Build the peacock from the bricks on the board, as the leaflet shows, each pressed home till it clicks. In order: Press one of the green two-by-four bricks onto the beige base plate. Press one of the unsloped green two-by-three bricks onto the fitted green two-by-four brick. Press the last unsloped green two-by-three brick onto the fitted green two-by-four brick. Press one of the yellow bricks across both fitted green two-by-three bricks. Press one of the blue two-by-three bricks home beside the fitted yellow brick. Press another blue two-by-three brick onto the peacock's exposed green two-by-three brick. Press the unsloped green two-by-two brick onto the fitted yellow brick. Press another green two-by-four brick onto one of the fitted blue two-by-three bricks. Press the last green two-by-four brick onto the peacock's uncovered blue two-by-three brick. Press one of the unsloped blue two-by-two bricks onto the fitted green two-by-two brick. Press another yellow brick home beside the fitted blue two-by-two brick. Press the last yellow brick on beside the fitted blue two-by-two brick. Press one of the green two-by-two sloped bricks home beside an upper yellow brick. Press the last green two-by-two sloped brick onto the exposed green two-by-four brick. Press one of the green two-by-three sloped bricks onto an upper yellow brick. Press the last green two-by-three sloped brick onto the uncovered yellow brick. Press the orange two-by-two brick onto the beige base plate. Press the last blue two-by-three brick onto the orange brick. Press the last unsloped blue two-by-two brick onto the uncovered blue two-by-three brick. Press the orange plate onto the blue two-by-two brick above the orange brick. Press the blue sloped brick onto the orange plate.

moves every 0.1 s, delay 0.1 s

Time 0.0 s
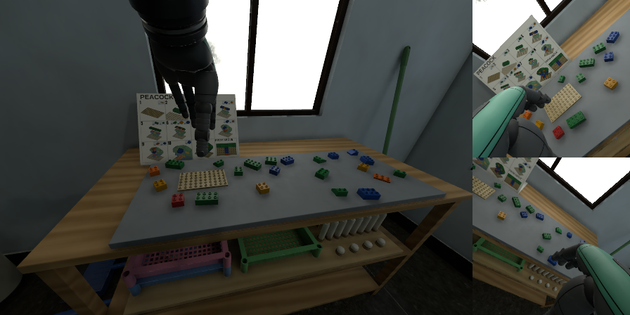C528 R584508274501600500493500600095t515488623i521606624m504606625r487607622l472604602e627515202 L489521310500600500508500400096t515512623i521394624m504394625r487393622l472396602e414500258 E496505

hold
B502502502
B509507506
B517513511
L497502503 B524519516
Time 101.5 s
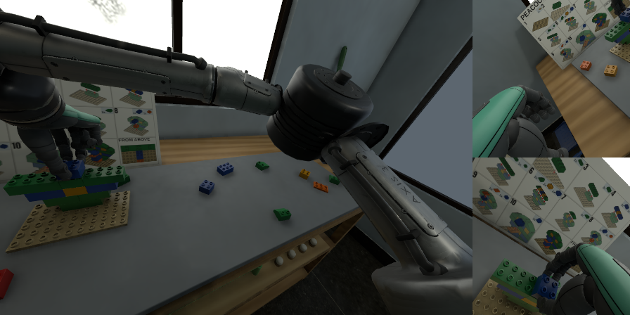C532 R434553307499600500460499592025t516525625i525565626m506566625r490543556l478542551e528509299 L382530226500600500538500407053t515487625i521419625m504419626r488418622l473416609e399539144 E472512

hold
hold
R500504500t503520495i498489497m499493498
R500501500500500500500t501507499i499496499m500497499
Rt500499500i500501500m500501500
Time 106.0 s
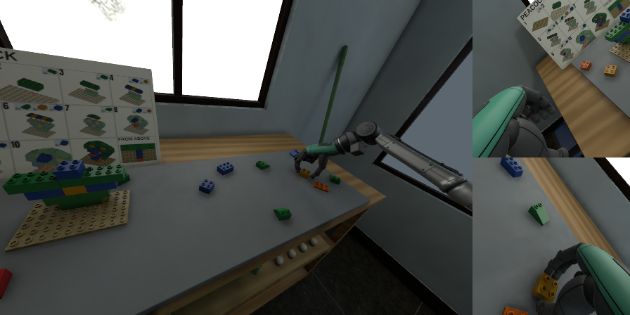C532 R581574365500600500418500557034t515521625i524570626m506571626r490540566l479539560e620534273 L382529226500600500538500407053t515487625i521419625m504419626r488418622l473416609e399539143 E472512

Rt500505500i500493500m500494500
Rt500505500i500493500m500494500
Rt500500499i500499499m500494499
Rt501510498i499494498m500496498r500500499l500500499
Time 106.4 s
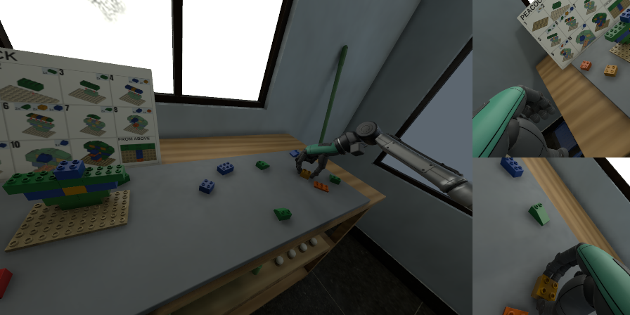C532 R581574365500600500418500557028t515521625i524565626m507565626r490540566l479539560e620534273 L382529226500600500538500407053t515487625i521419625m504419626r488418622l473416609e399539144 E472512

Rt502520495i499491497m499493497r500500497l501500498
Rt502529492i498487496m499491495l501500497
R500498500t502527492m499490496r500500497
R498492500m500489495r500500497l501500497
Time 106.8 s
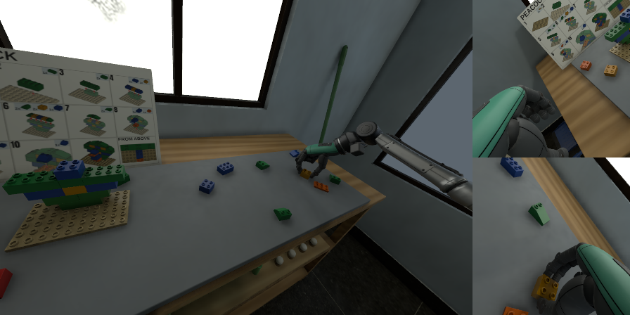C532 R581573365500600500418500557026t515524624i524565626m506565625r490540563l479539557e620534273 L382529226500600500538500407053t515487625i521419625m504419626r488418622l473416609e399539143 E472512

R494485498i498486496r500500497
R481480493500502500500r500500497l500500498
R467478487500504500500r500500497l500500498
R453481482500505500500
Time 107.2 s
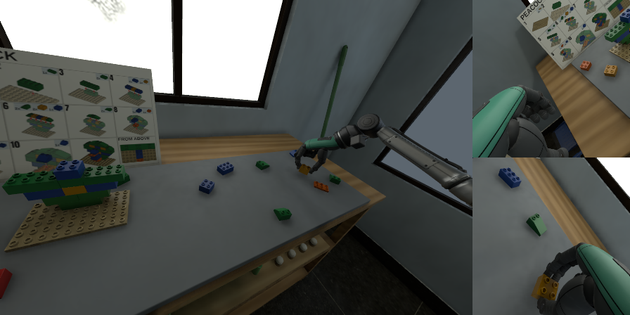C532 R571565361500600500420500561025t515524624i524565626m507565625r490540559l479539554e620534273 L382529226500600500538500407053t515487625i521419625m504419626r488418622l473416609e399539143 E472512

R443486479500506500500r500501498l500501498
R439489477500506500500
R439490476500506501500
R439490476500506501500r499501499l500501499
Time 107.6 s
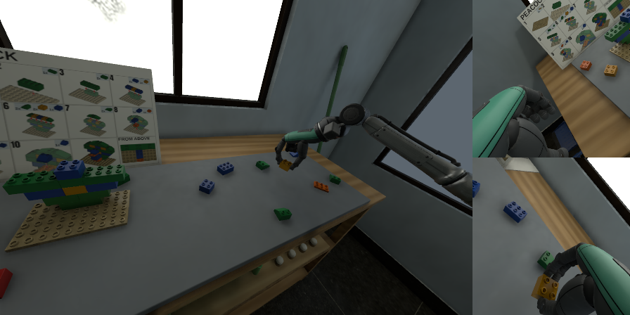C532 R548561352501600501426500567025t515524624i524565626m507565625r491540558l479540552e619533275 L382529226500600500538500407053t515487625i521419625m504419626r488418622l473416609e399539143 E472512

R439490477499507501500
R438489477499507501500
R438489476500506500500r500501499l500501499e476489529
R439490476500506500500e470485530
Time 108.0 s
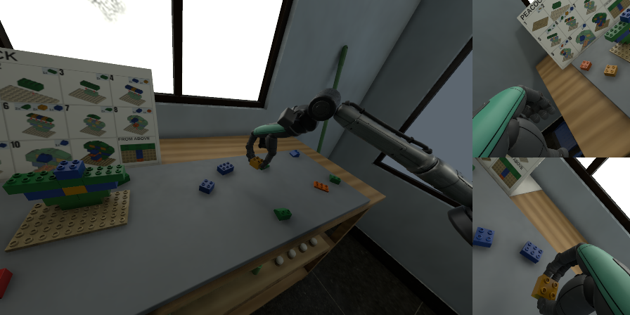C532 R522557342501600500432501574025t515524624i524565626m507565625r490541557l478541552e610530286 L382529226500600500538500407053t515487625i521419625m504419626r488418622l473416609e399539143 E472512

R439489476500507500500e464484531
R439490476500507500500r500501499e458484531
R439490476500506501500
R439490476500506501500
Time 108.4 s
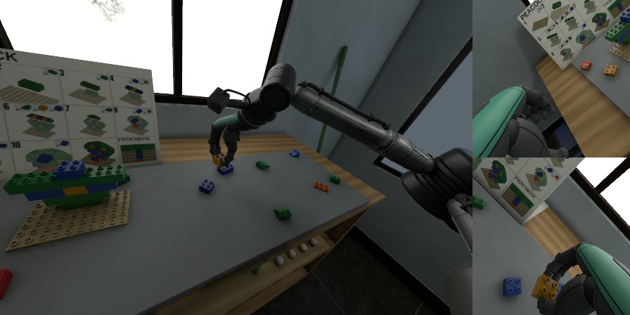C532 R492552330501600500441501581025t515524624i524565626m507565625r490542556l478542551e592523299 L382529226500600500538500407053t515487625i521419625m504419626r488418622l473416609e399539143 E472512

R439489476500506500500
R439490476500507500500e439480515
R439490476500507500500e436479508
R440490476501506500500e434482502
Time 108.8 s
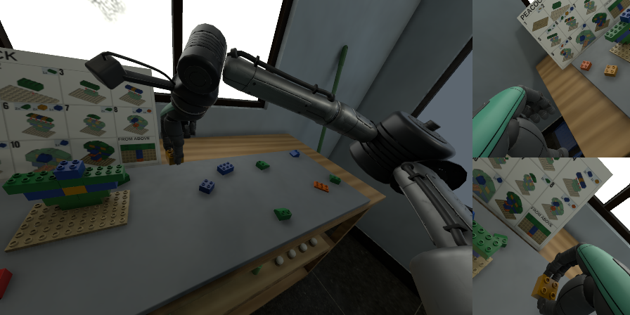C532 R469548321502600499449501586025t515524624i524565626m507565625r490542556l478542551e565515306 L382530226500600500538500407053t515487625i521419625m504419626r488418622l473416609e399539143 E472512

R441492476501506501500e435485496
R448498479500505501500
R458503483500504500500
R474507488
